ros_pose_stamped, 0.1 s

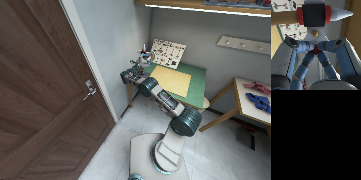R 804 45 304, 84 -55 0, -41 -62 67, 18, tips 0 -18 157, 19 0 157, 0 19 157, -19 0 157. Base. Camera 17 163 768, 64 0 -77, 0 -100 0
pose: {position: {x: 0.8039, y: 0.0448, z: 0.3044}, orientation: {x: 0.705, y: 0.053, z: 0.560, w: 0.431}}
gripper: {position: 0.0182}
thumb: {thumb_x: 0.0000, thumb_y: -0.0184, thumb_z: 0.1566}
index: {index_x: 0.0190, index_y: 0.0000, index_z: 0.1567}
middle: {middle_x: 0.0000, middle_y: 0.0188, middle_z: 0.1567}
ring: {ring_x: -0.0194, ring_y: 0.0000, ring_z: 0.1565}
base: {forward: 0.0000, left: 0.0000, turn_left: 0.000}

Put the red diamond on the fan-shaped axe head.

pose: {position: {x: 0.8140, y: 0.0388, z: 0.3044}, orientation: {x: 0.703, y: 0.051, z: 0.564, w: 0.431}}
gripper: {position: 0.0035}
thumb: {thumb_x: 0.0000, thumb_y: -0.0152, thumb_z: 0.1555}
index: {index_x: 0.0139, index_y: 0.0000, index_z: 0.1546}
middle: {middle_x: 0.0000, middle_y: 0.0127, middle_z: 0.1541}
ring: {ring_x: -0.0136, ring_y: 0.0000, ring_z: 0.1539}
base: {forward: -0.0001, left: 0.0000, turn_left: 0.000}
